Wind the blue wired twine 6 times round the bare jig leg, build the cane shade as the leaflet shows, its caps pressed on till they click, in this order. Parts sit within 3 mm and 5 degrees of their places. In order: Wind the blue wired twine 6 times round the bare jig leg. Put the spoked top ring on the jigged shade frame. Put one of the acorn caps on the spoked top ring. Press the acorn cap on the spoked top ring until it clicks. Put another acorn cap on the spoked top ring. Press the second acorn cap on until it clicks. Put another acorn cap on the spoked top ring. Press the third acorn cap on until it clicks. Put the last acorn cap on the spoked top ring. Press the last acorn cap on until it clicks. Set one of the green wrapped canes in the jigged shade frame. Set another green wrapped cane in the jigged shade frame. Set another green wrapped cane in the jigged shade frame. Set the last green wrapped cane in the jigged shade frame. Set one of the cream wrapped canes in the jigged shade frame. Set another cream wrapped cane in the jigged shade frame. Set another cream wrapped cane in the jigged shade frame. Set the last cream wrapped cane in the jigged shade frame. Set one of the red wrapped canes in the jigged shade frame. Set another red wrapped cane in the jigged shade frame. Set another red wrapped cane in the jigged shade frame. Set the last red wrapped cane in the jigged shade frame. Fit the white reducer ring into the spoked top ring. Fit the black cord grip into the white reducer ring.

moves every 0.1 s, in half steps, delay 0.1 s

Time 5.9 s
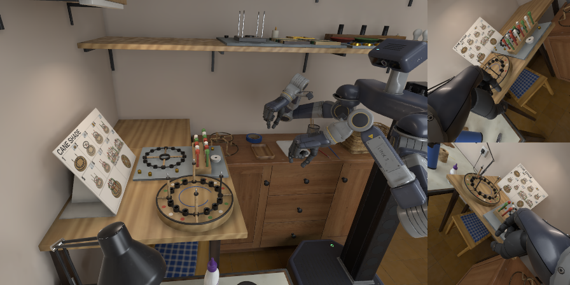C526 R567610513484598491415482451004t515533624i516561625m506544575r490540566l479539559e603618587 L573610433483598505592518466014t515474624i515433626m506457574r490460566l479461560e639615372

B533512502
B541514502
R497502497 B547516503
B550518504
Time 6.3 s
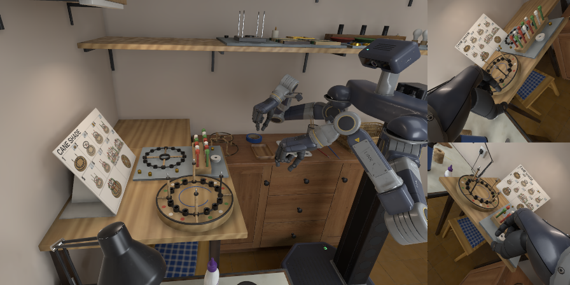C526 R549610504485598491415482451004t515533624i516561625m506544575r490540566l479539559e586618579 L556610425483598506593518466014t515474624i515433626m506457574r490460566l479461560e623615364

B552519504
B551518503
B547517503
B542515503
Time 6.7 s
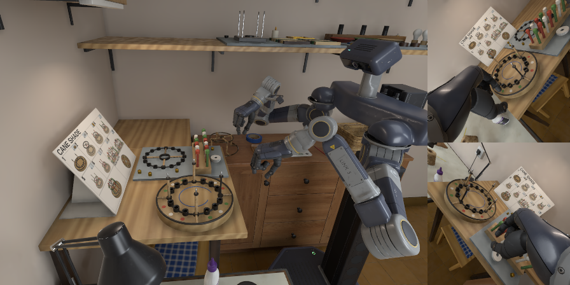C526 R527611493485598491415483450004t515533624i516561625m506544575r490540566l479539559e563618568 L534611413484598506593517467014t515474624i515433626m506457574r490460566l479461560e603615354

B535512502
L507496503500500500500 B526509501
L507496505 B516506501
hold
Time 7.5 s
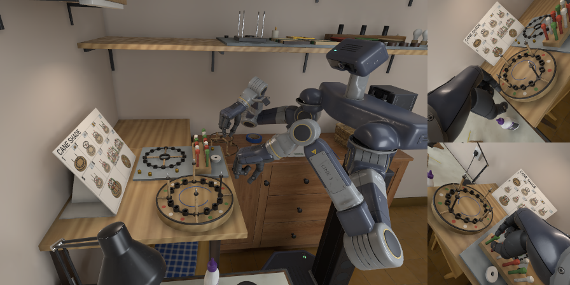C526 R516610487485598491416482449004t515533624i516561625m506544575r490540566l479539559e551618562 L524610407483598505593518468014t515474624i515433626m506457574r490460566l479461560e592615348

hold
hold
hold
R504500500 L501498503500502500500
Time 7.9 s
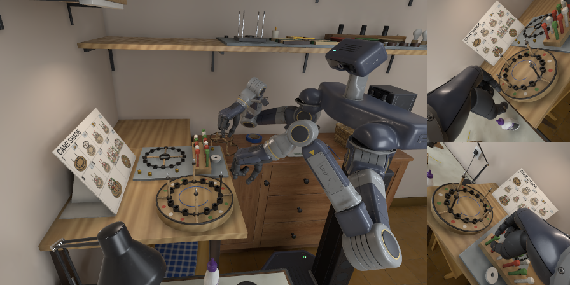C526 R515610487485598491416483449004t515533624i516561625m506544575r490540566l479539559e551618562 L524610407484599506593517468014t515474624i515433626m506457574r490460566l479461560e592615348

R498506489501498498500 L484502513496510499500
R491512473501494496500 L467506526495518496500
R487516467502492494500 L453510534494526493500
R488518463504492495500 L447512538492530493500
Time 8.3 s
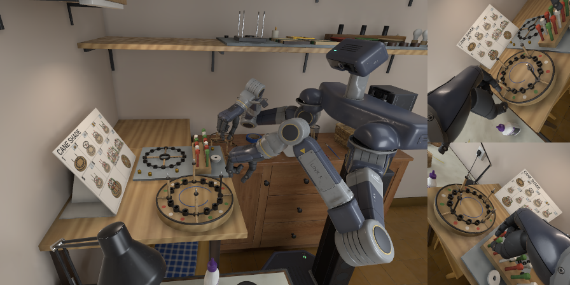C526 R513613482488599492417486446004t515533624i516561625m506544575r490540566l479539559e549618558 L517612412488599504589513456014t515474624i515433626m506457574r490460566l479461560e585613351

R490520460504492495500 L446510542492532493500
R489520455503492493500 L446510542492532493500
R487522455503490493500 L446510542492532493500
R487524455502490494500 L445510543491532495500
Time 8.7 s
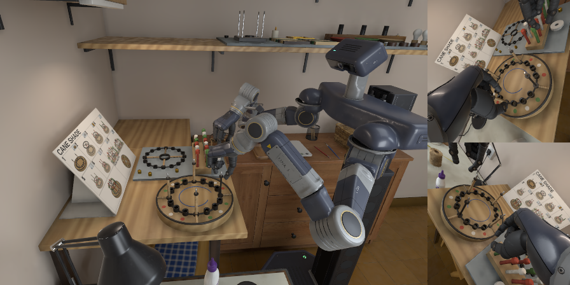C526 R510618472494600494420492440004t515533624i516561625m506544575r490540566l479539559e545618551 L505614421495600500575504434014t515474624i515433626m506457574r490460566l479461560e571609359

R487524455502490494500 L445510543493532495500e446474548
R487524455502490494500 L446510542494532493500
R491528462504492495500e490498475 L446510542492532493500
R492532471503494497500 L446510542491532495500
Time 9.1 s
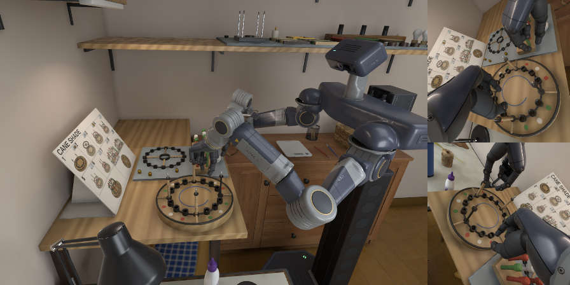C526 R507624462499600497425497434004t515533624i516561625m506544575r490540566l479539559e542618545 L492617430500600495557496418014t515474624i515433626m506457574r490460566l479461560e559603372

R493536478501496496500 L446514542491530495500
R496540482 L448520542492530493500
R499544487501498498500 L454532538493526495500
R500544494 L461548535494522498500
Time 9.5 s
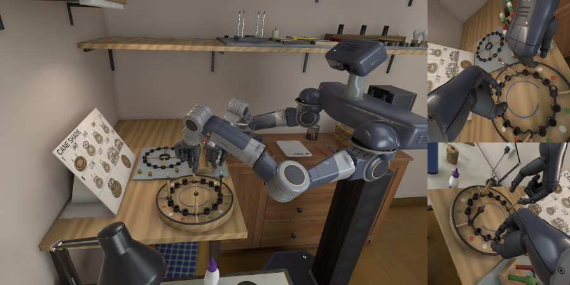C526 R506633458502600498426500432004t515533624i516561625m506544575r490540566l479539559e542622542 L480622439504599489536488407014t515474624i515433626m506457574r490460566l479461560e550597390

R501540496500498500500 L476568525496514499500
R503536499 L489580517498508499500
R503532499 L496572509
R503524499 L500552506
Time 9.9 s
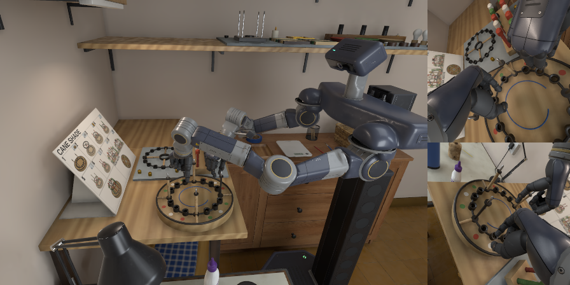C526 R506642458502600498427500432004t515533624i516561625m506544575r490540566l479539559e545627543 L476638443504599486529486405014t515474624i515433626m506457574r490460566l479461560e548602398

R503514499e502504505 L503526503
L504508501e498496499
Le498490499
hold
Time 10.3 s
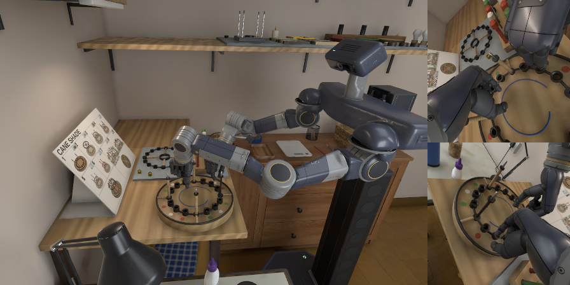C526 R506644458502600498427500432004t515533624i516561625m506544575r490540566l479539559e545628543 L476642444504599486529486405014t515474624i515433626m506457574r490460566l479461560e548603397

L506498496500498500500
R502498501 L517502478500492500500
L530506460500484500500
L534506449500478500500
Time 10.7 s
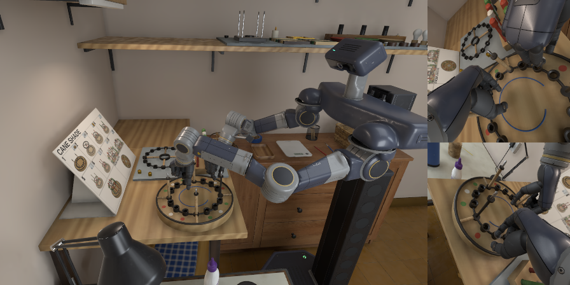C526 R506644458502600498427500432004t515533624i516561625m506544575r490540566l479539559e545628543 L479642439505599487535486407014t515474624i515433626m506457574r490460566l479461560e550607390

L532506448500476500500
L515508454500474500500
L496510460500472500500
L480510469501472498500
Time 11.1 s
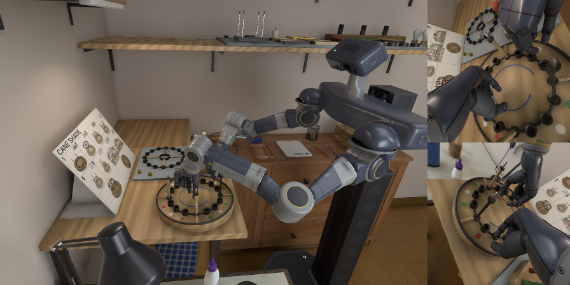C526 R506643458502600498427500432004t515533624i516561625m506544575r490540566l479539559e545628543 L482644429507599488553486416014t515474624i515433626m506457574r490460566l479461560e556611379

L473512475500476500500
L482518487499484502500
L495524496500494500500
L494516498
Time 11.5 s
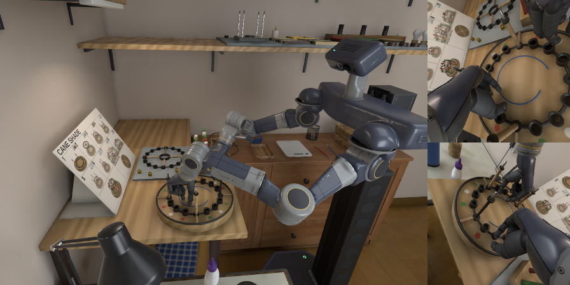C526 R506644458502600498427500432004t515533624i516561625m506544575r490540566l479539559e545628543 L477649425509599489563486423014t515474624i515433626m506457574r490460566l479461560e556613380

L490504498
L488500498
L488500498
L496496499i499498500
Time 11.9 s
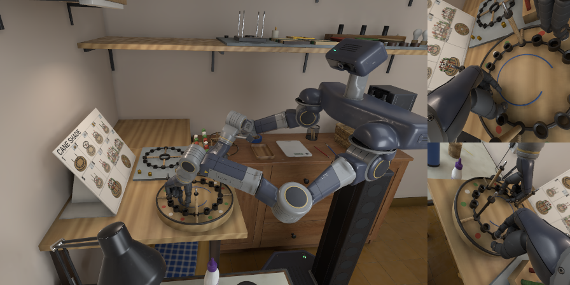C526 R506643458502600498427500432004t515533624i516561625m506544575r490540566l479539559e545628543 L475649425509599489562486423013t515474624i516435625m506457574r490460566l479461560e555612382

L504492501i499497500
L506482502
L504474500i500499500
L504480500i500501500
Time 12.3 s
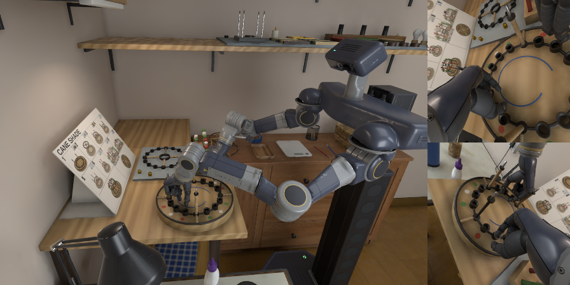C526 R506644458502600498427500432004t515533624i516561625m506544575r490540566l479539559e545628543 L475646425509599489562486423015t515474624i515432625m506457574r490460566l479461560e554610382

Li500501500
hold
hold
L514480509500510500500e498486499
L525462518500520500500
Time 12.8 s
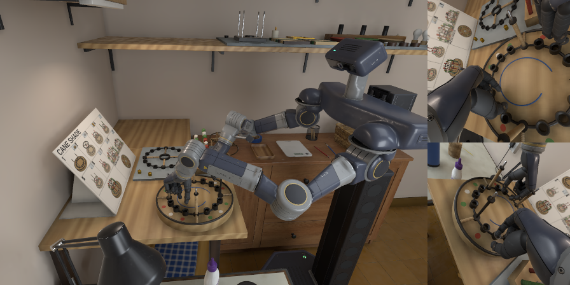C526 R506644458502600498427500432004t515533624i516561625m506544575r490540566l479539559e545628543 L475645425509599489562486423014t515474624i515433625m506457574r490460566l479461560e554609381

L531454520500524500500
L530458522500524500500
L521472525500524500500
L507492528500522500500
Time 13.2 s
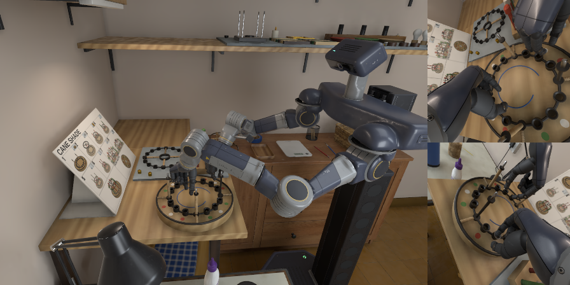C526 R506643458502600498427500432004t515533624i516561625m506544575r490540566l479539559e545628543 L481636430506599488547486413014t515474624i515433625m506457574r490460566l479461560e553606382

L494512532500518500500
L485524533500516500500
L483530534500516500500
L483530534500516500500
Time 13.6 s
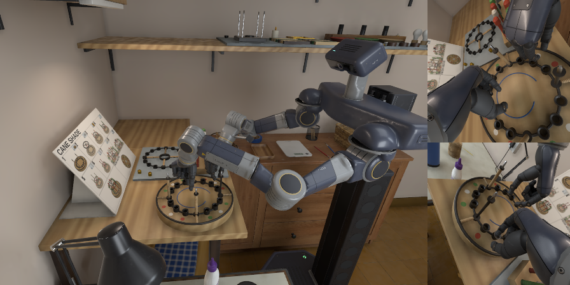C526 R506644458502600498427500432004t515533624i516561625m506544575r490540566l479539559e545628543 L479639436505599487534486407014t515474624i515433625m506457574r490460566l479461560e550606391

L484530532500516500500
L485528529499514502500
L491526518499510502500
L499522508
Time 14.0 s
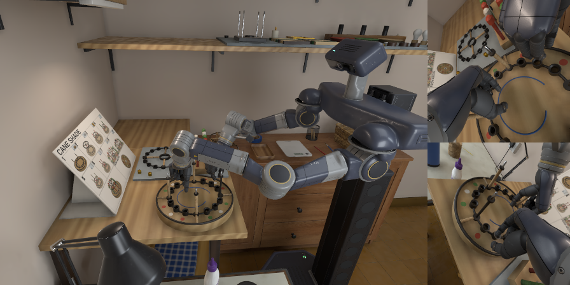C526 R506644458502600498427500432004t515533624i516561625m506544575r490540566l479539559e545628543 L475646443503599486523486404014t515474624i515433625m506457574r490460566l479461560e547605400

L502518501
L503514499
L504512500
L505514498
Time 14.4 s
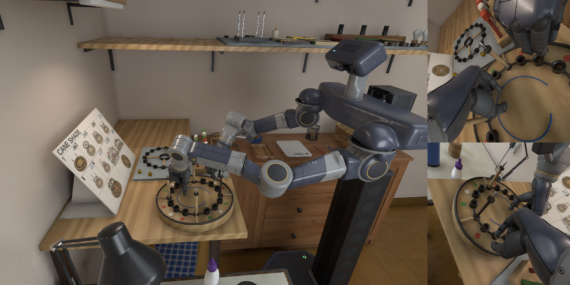C526 R506643458502600498427500432004t515533624i516561625m506544575r490540566l479539559e545628543 L474649444502599487522487403014t515474624i515434625m506457574r490460566l479461560e547607401

L503518497i500498501
L504522495i500497501
L505522493
Li499494502
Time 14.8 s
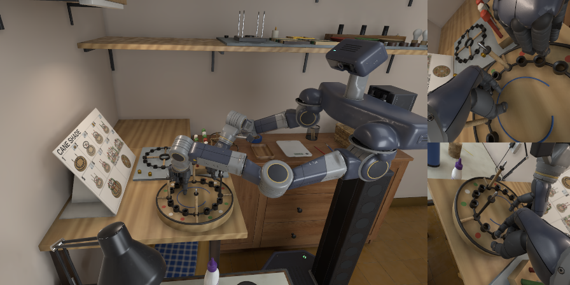C526 R506643458502600498427500432004t515533624i516561625m506544575r490540566l479539559e545628543 L474650445502599488522488403012t515474624i515437624m506457574r490460566l479461560e547607401

Li499493502
Li499492502
Li499491502
L505516493i499491503
L505510493i499490503
L505506493
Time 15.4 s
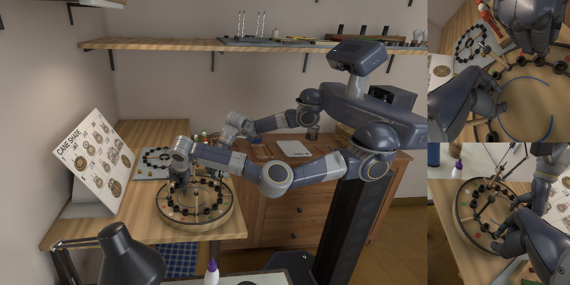C526 R506643458502600498427500432004t515533624i516561625m506544575r490540566l479539559e545628543 L474649444502599488522488403013t515474624i515435625m506457574r490460566l479461560e547607401

L506502496i499490502
L505496498
L504490500
L504482501i500495500
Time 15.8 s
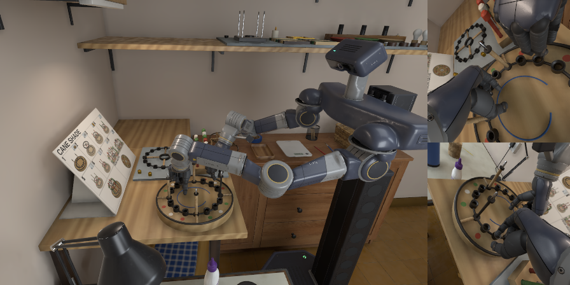C526 R506644458502600498427500432004t515533624i516561625m506544575r490540566l479539559e545628543 L474649443503599487522486403017t515474624i515428627m506457574r490460566l479461560e547606401

L504476501i500503499
L504482500i500506498
L504492500i500506498
Li500504499
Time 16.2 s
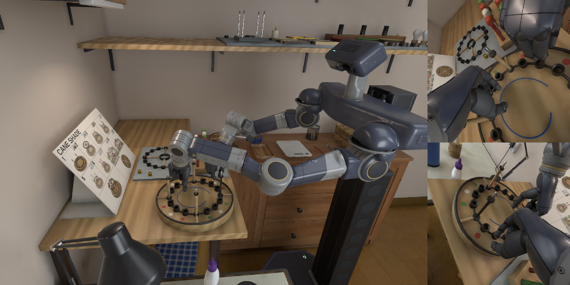C526 R506643458502600498427500432004t515533624i516561625m506544575r490540566l479539559e545628543 L474645444503599486522486403015t515474624i515431626m506457574r490460566l479461560e547604401

hold
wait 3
L505498498
Le498490499
L504500500
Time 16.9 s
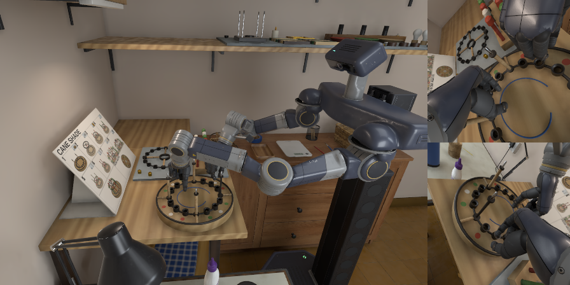C526 R506643458502600498427500432004t515533624i516561625m506544575r490540566l479539559e545628543 L474645443503599486522486403015t515474624i515432625m506457574r490460566l479461560e547604400

hold
hold
L504506500500502500500
L505514498500506500500
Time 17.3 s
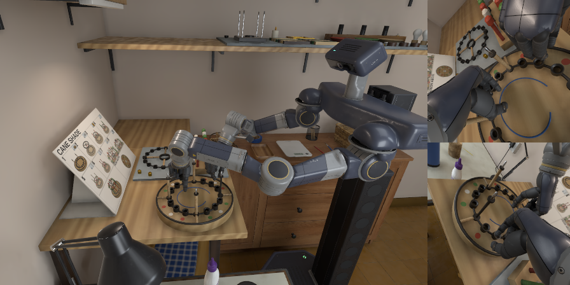C526 R506643458502600498427500432004t515533624i516561625m506544575r490540566l479539559e545628543 L474645443503599486522486403015t515474624i515432625m506457574r490460566l479461560e547604400

L505516498
L504514500
L504512500
L504510500
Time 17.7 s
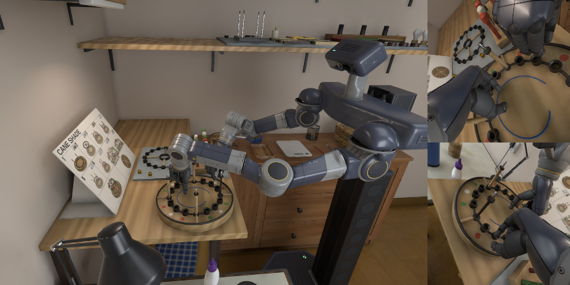C526 R506644458502600498427500432004t515533624i516561625m506544575r490540566l479539559e545628543 L475649443503599486520486403014t515474624i515432625m506457574r490460566l479461560e547605400

L503512499
L503518497
L503520497
L504524495i500498501
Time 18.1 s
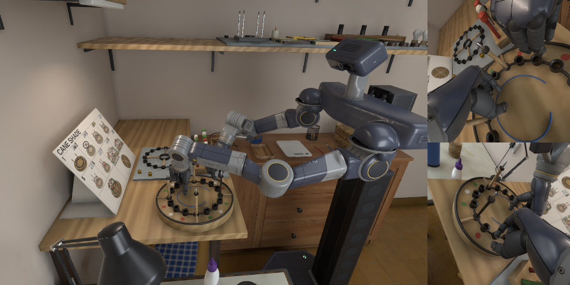C526 R506643458502600498427500432004t515533624i516561625m506544575r490540566l479539559e545628543 L475650444502599487520487403013t515474624i515435625m506457574r490460566l479461560e547606400

Li500497501
Li500495502
Li500494502
Li499493502
R498500495502498501500 Li499492502
R487504478510492502500
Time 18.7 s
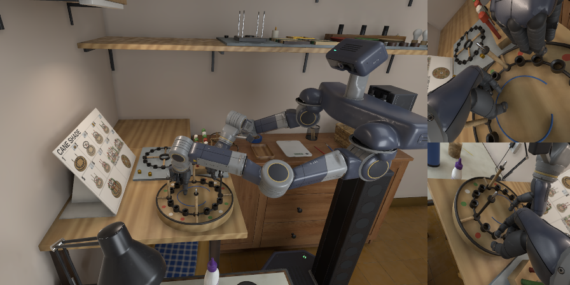C526 R506643458502600498427500432004t515533624i516561625m506544575r490540566l479539559e545627543 L474650444501599488520488403012t515474624i515436624m506457574r490460566l479461560e547606401

R476508457518484503500 Li499491503
R469510446520482503500 Li499490503
R468510448519484505500
R476510461512490502500 Li499489502
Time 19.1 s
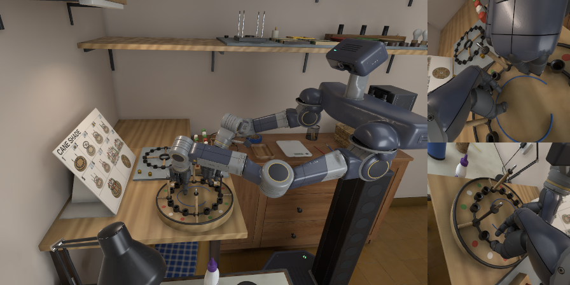C526 R500645449500599511435508424004t515533624i516561625m506544575r490540566l479539559e539620531 L474649444501599488520488403013t515474624i515436625m506457574r490460566l479461560e547606400

R484510475504496501500 Li500489502
R492518488 Li500489502
R497524497 Li499488502
R499516502
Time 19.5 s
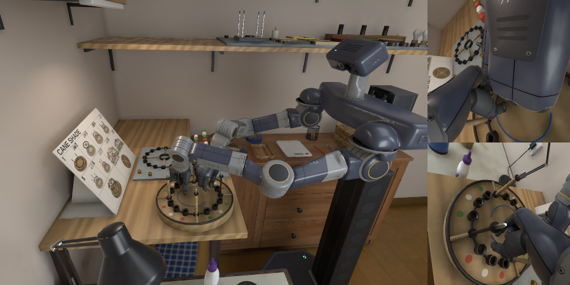C526 R497649444498599515437511423004t515533624i516561625m506544575r490540566l479539559e539620527 L474649444501599488520488403013t515474624i516435625m506457574r490460566l479461560e547606400

Li499487501
R499502502
hold
Rt500504500i500497500 Li499487502
Rt500505500i500496500
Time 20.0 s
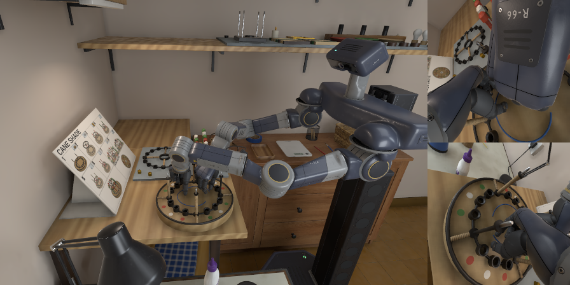C526 R497650444498599514437510423004t515533624i516560625m506544575r490540566l479539559e539621527 L474650444501599488520488403014t515474624i515434625m506457574r490460566l479461560e547606400

R500504500
R501506503t500504500i501494500 Li499487502
R501506503t500504500i501494500
Rt500504500i501493499 Li499487502
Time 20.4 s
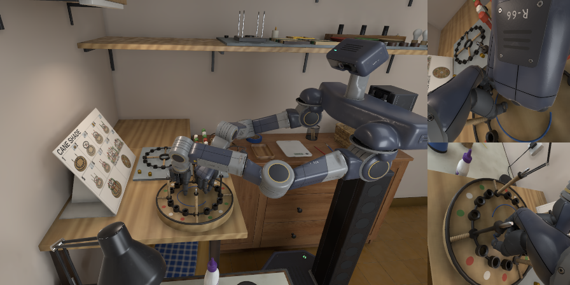C526 R497650444498599514437509423000t515538624i516558626m506544575r490540566l479539559e539621527 L475649443501599488520488403014t515474624i515433625m506457574r490460566l479461560e547606400

Rt500504500i501492498
Rt499505500i501491498 Li498486502
hold
Rt500506500
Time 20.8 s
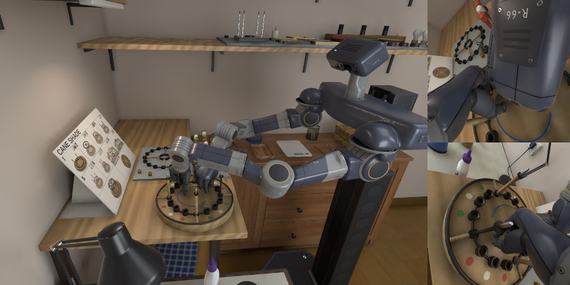C526 R497650444498599514437509423000t515541625i516556627m506544575r490540566l479539559e539621527 L475649443501599488520488403014t515474624i515433625m506457574r490460566l479461560e547606400

Rt500505499i501494498
Rt501510496i502487496m500500498r500500499l500500499
Rt502518493i504479492m500500497r500500497l501500497 Li499485503
Rt502522492i504478491m500500497
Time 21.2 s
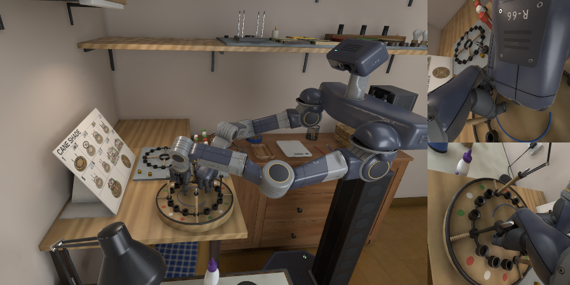C526 R497650444498599514437510423000t515541625i516552626m506544574r490540566l478539559e539621527 L475649443501599488520488403014t515474624i515433625m506457574r490460566l479461560e547606400

Rm500500497r500500497
Rm500500497r500500497l501501497
Rm500500497
Rr500500498l500500498
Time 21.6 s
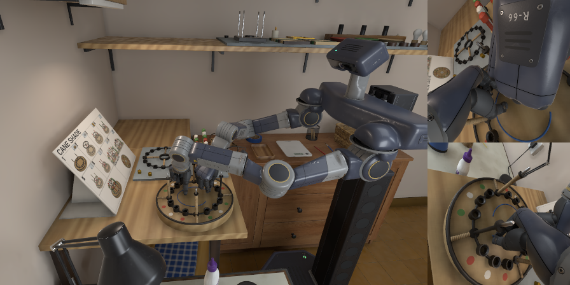C526 R497650444498599514437510423000t515543625i517551626m506544570r490540562l479539555e539621527 L475649443501599488520488403014t515474624i515434626m506457574r490460566l479461560e547606400

Rt501514495i502487495m500499500r500501500l500500501 Li498484501
Rt500501498i500500499m500500503r500500502l500500503
Rt500492499i499511501m500500505l500500504
Rt500490499i499511500m500500505r500500502l500499504
Rt500489499i499510499m500500503r500500502l500500502
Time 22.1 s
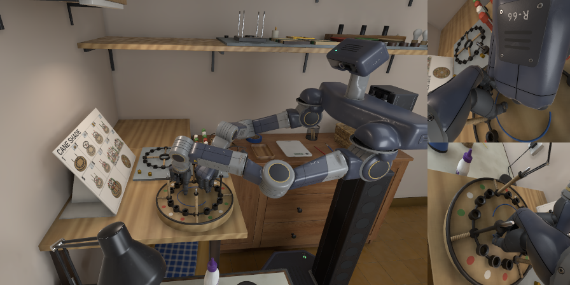C526 R497650445498599514437510423000t515539625i516554625m506543572r490540563l479539558e539621527 L475649443501599488520488403014t515474624i515434626m506457574r490460566l479461560e547606400

Rt500494499i499510500r500500502l500500501
Rt500498500i499509501r500500502 Li499483501
Rt500501501i499508502r500500502
Ri498508502
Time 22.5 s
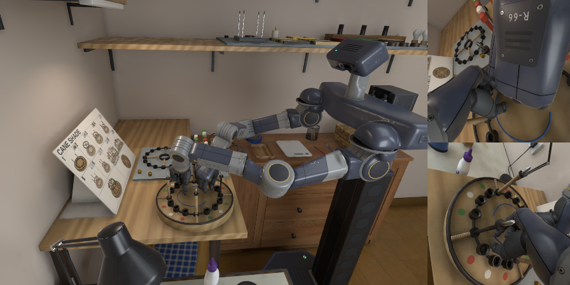C526 R497650445498599515437510423005t515531624i516559624m506543574r490540565l478539559e539621527 L475649443501599488520488403014t515474624i515433625m506457574r490460566l479461560e547606400

hold
Rt500501500
Ri498508503
R498500499
Li498483501
R498502499
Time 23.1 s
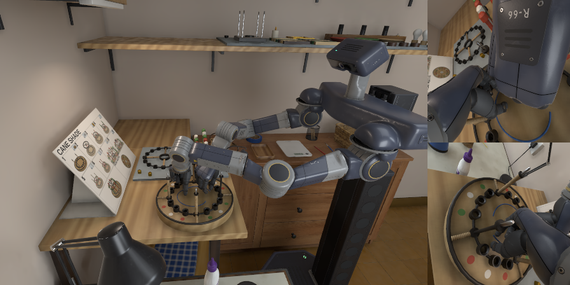C526 R497650445498599515437510423005t515533625i515562626m506543574r490540566l478539559e539621527 L475649443501599488520488403014t515474624i515433625m506457574r490460566l479461560e547606400

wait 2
Rt500505500i500498501
Rt500506500i501495500
Rt500506500i501493500
R499504502t500506500i501491499
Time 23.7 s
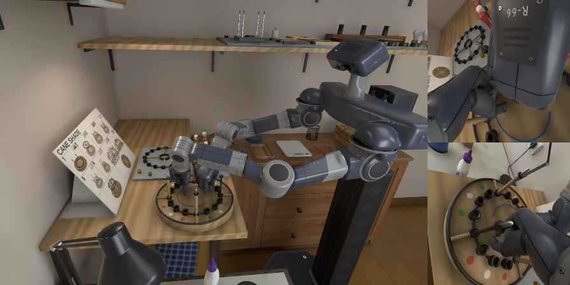C526 R497650444498599514437510423000t515537625i516560626m506543574r490540566l478539559e539621527 L475649443501599488520488403014t515474624i515432625m506457574r490460566l479461560e547606400

Rt500506500
Rt500506500i502491498 Li499484502
Rt500506499i502491497
Ri501494499
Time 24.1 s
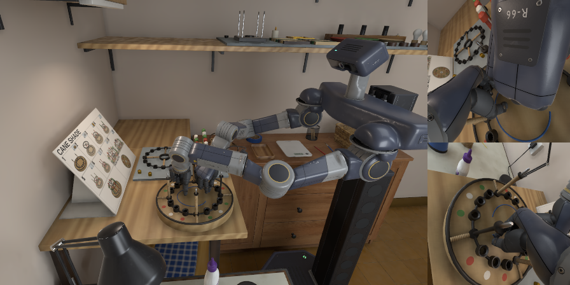C526 R497650444498599514437510423000t515541626i516556627m506543574r490540566l478539559e539621527 L475649443501599488520488403014t515474624i515432625m506457574r490460566l479461560e547606400

Rt500509496i502488496m500500499r500500499
Rt501515494i503483494m500500497r500500497l501500497
Rt501519492i503479492
Rm500500497r500500497
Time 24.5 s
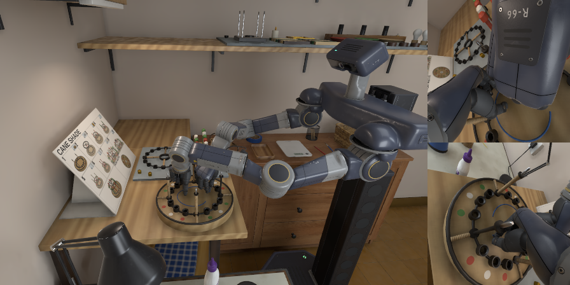C526 R497650444498599515437510423000t517542625i519551626m506543572r490540564l479539558e539621527 L475649443501599488520488403014t515474624i515432625m506457574r490460566l479461560e547606400

Rm500500497r500500497l501500498
Rt501520493i501482492m500500497r500500497l500500498 Li498484503
Rm500500497r500500497l500500498 Li498485503
Rm500500497r500500497l500500498
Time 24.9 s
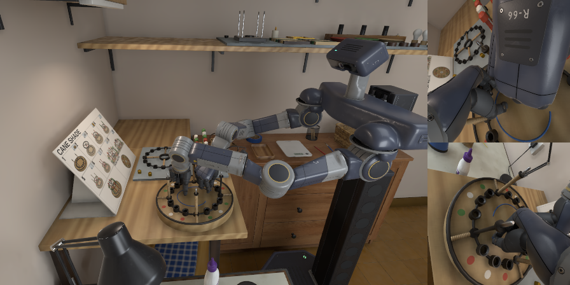C526 R497650444498599515437510423000t514542625i518551625m506544569r490540561l479539555e539621527 L475649443501599488520488403014t515474624i515433626m506457574r490460566l479461560e547606400

Rm500500497l500501498
Rt503514495i503486494m500500497r500501497l500501498 Li498484501
Rt503510497i502490497m500500497l500501498
Rm500501498l500501499
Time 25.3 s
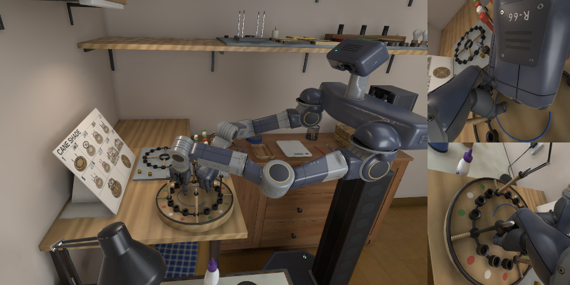C526 R497650444498599515437510423000t514543625i518552626m506544565r491540558l479540552e539621527 L475649443501599488520488403014t515474624i515434626m506457574r490460566l479461560e547606400

Ri500489496r499502499l500501499 Li498483500
Rt502511496m500501499
Rt502510497
Rr500501500
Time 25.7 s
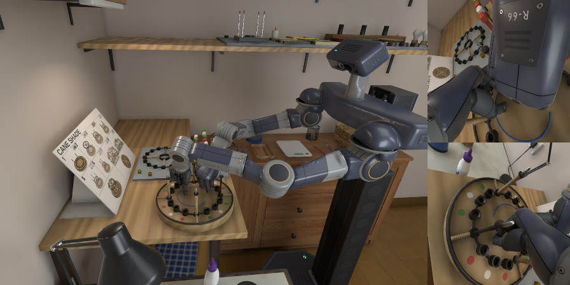C526 R497650444498599515437510423000t514542625i517551626m506545563r490542556l478541551e539621527 L475649443501599488520488403014t515474624i515433625m506457574r490460566l479461560e547606400

Rt502511497
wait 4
R497502501 Li499484502
hold
Rm500500501
hold
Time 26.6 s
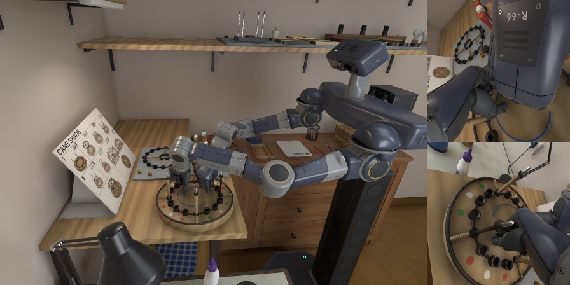C526 R497650444498599515437510423000t513542625i517551625m506545564r490543557l478541551e539621527 L475649443501599488520488403014t515474624i515433625m506457574r490460566l479461560e547606400

Rt502512496
Ri501489496
Rt502513496m500500499
Rr500501499
hold
Li498484502
Ri502488496
Rt503514495
hold
Ri502487495
Rt503514495
Rt503515495 Li498484502
Ri503486495 L503522499t500497500i499495502
Rt503516495 L503506499t501493498i501505499m500500499r500500499l500500499
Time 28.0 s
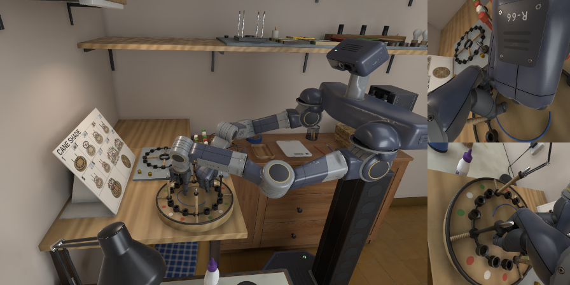C526 R497650444498599515437510423000t513542625i517551626m506545563r490543556l478541551e539621527 L475649443501599488520488403014t515473624i515433626m506457574r490460566l479461560e547606400

Ri502485494 L503486499t501483495i502516495m500500497r500500497l501500497
Rt502517494i500485494 L503466497t502478493i504524492
R502496501t503520493i501483493 L505446498499498502500t501485495i502517494m500500497r500500497
R506470502t505522492i504482492 L508438497500496504500t499509503i498492503m500500502r500500502l500500502
